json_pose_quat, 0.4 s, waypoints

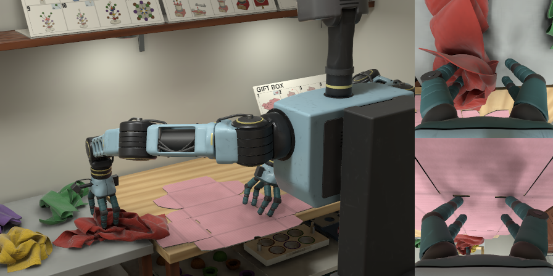R 416 -23 24, 2 41 -91, -100 2 -1, 70, tips 18 -42 131, 19 44 131, -19 41 131, -19 -41 131. L 583 413 44, 7 0 -100, 100 -1 7, 70, tips 19 43 131, 19 -43 132, -19 -43 131, -19 43 131. Base. Camera -971 952 827, 82 -47 -32, -51 -86 -3
{"right": {"position": [0.416, -0.023, 0.024], "rotation": [0.156, -0.685, 0.697, 0.144], "gripper": 0.070, "thumb": [0.018, -0.042, 0.131], "index": [0.019, 0.044, 0.131], "middle": [-0.019, 0.041, 0.131], "ring": [-0.019, -0.041, 0.131]}, "left": {"position": [0.583, 0.413, 0.044], "rotation": [0.025, 0.711, 0.703, 0.026], "gripper": 0.070, "thumb": [0.019, 0.043, 0.131], "index": [0.019, -0.043, 0.132], "middle": [-0.019, -0.043, 0.131], "ring": [-0.019, 0.043, 0.131]}, "base": [0.000, 0.000, 0.000]}

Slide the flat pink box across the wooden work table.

{"right": {"position": [0.415, -0.021, 0.019], "rotation": [0.155, -0.686, 0.695, 0.151], "gripper": 0.075, "thumb": [0.019, -0.044, 0.131], "index": [0.019, 0.046, 0.131], "middle": [-0.019, 0.039, 0.131], "ring": [-0.019, -0.039, 0.131]}, "left": {"position": [0.566, 0.387, 0.092], "rotation": [0.023, 0.711, 0.703, 0.022], "middle": [-0.019, -0.042, 0.131]}}
